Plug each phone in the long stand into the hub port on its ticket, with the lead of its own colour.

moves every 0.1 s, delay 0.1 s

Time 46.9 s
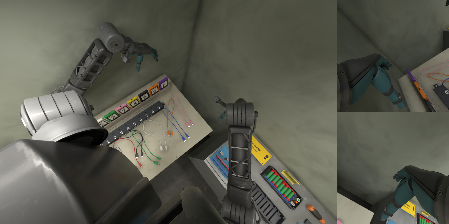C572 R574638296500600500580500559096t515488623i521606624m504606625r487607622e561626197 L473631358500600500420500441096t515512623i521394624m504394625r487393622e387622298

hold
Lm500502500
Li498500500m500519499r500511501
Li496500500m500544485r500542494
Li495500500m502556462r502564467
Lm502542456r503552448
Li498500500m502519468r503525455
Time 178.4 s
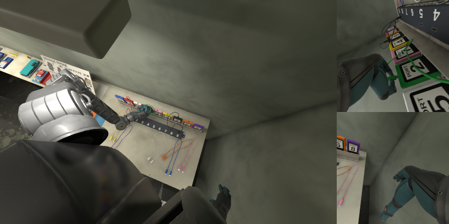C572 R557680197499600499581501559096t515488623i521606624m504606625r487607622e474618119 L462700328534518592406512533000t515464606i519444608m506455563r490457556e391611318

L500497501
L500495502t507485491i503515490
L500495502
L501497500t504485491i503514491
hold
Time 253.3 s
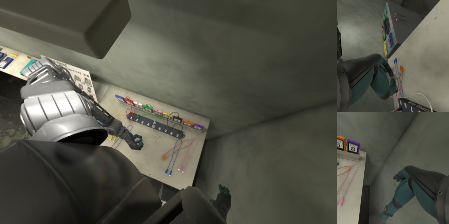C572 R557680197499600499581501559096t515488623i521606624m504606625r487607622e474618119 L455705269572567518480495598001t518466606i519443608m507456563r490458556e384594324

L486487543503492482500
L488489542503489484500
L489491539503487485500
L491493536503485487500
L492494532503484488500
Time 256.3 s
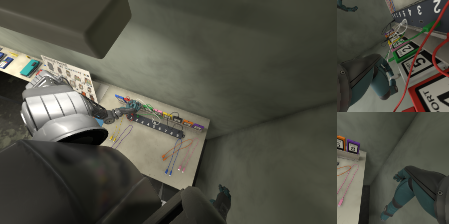C572 R557680197499600499581501559096t515488623i521606624m504606625r487607622e474618119 L444698335542508590409505542001t517466606i519443608m507456563r490458556e381606311

hold
hold
hold
hold
hold
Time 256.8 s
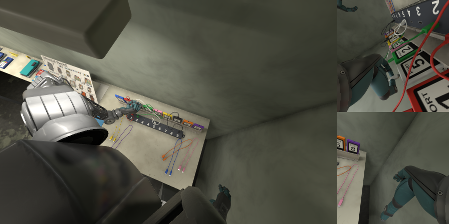C572 R557680197499600499581501559096t515488623i521606624m504606625r487607622e474618119 L444698335542508590409506542001t517465606i519443608m507456563r490458556e381606311

hold
hold
L499502500t505484491i503516489r500499500
L498503500498501500500i503517489
L498503500497503499500t504483491
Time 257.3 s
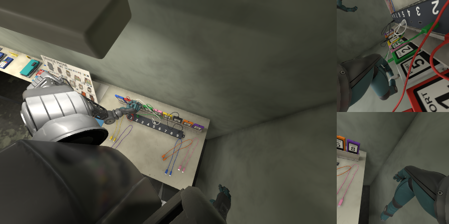C572 R557680197499600499581501559096t515488623i521606624m504606625r487607622e474618119 L444698335543508590410506542001t517465606i518443608m507456563r490457556e381606311

L498504500498505498500
L498504500498507498500
L498503500496507501500
L499502501494505503500
L500502501492499504500
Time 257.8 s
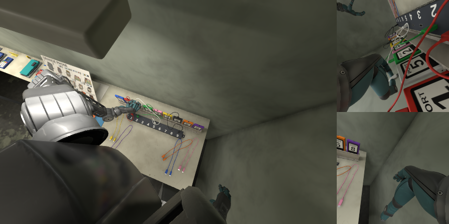C572 R557680197499600499581501559096t515488623i521606624m504606625r487607622e474618119 L444699336551513585414510550001t517465606i518443609m507456563r490457556e381604314

L500503500492493504500
L500503499494488503500
L500504498498486501500
L499504497504487499500
L498503496507491498500
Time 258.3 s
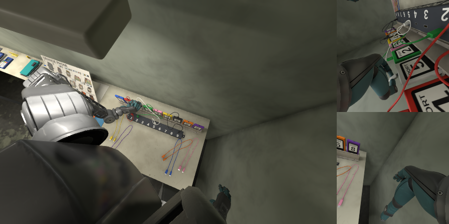C572 R557680197499600499581501559096t515488623i521606624m504606625r487607622e474618119 L444700336535519592406510533001t517465606i518443609m507456563r490457556e380604312

L497503495508499498500
L498503496506506499500
L498504498501508500500
L498503499496507502500
L499503498496505502500
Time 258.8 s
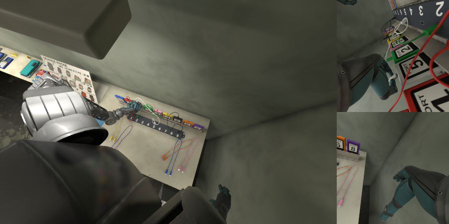C572 R557680197499600499581501559096t515488623i521606624m504606625r487607622e474618119 L444700336540514590409510539001t517465606i518442609m507456563r490457556e381606311

hold
hold
hold
L498503498500500500500t505482489i505519486
L498505498501499499500t505481488i505520485
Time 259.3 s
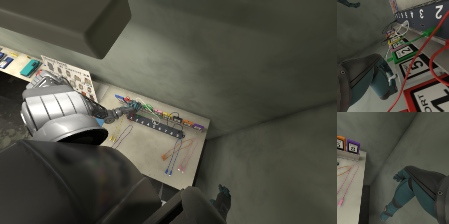C572 R557680197499600499581501559096t515488623i521606624m504606625r487607622e474618119 L444700336542515590409510541001t517465606i518442609m507456563r490457556e381605312

L498506497502499497500t505480488
L497507496503499497500i505521484
L497506496503499497500
L498506496503499497500
L497506496503499497500
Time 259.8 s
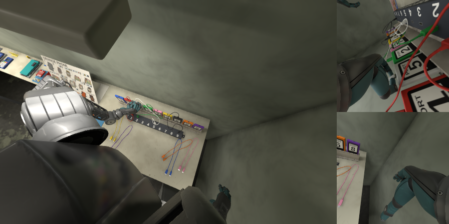C571 R557680197499600499581501559096t515488623i521606624m504606625r487607622e474618119 L443701336541508591409514540000t518463605i518443608m507456563r490457556e382610308

hold
L498506497500499500500
L498505497
hold
L498505497
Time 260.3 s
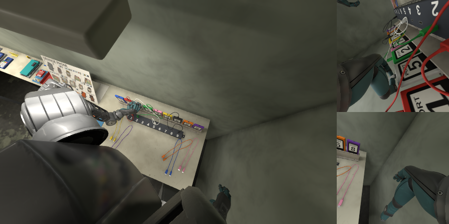C571 R557680197499600499581501559096t515488623i521606624m504606625r487607622e474618119 L443701335540505591409515539000t517463605i518443608m507456563r490457556e382612307

hold
hold
L498506497t505480488i506523482
L498507497499501503500t505479487i506524481
L498507497498501505500t504478486i506524482
L498507498497499506500
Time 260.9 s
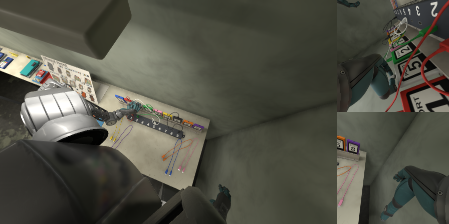C571 R557680197499600499581501559096t515488623i521606624m504606625r487607622e474618119 L443701336541507591409513540000t516463605i518443608m507456563r490457556e382611307

L499507498496497507500
L499507498496495507500
L498506498496495506500
L497506497500499503500
L496506498504504501500
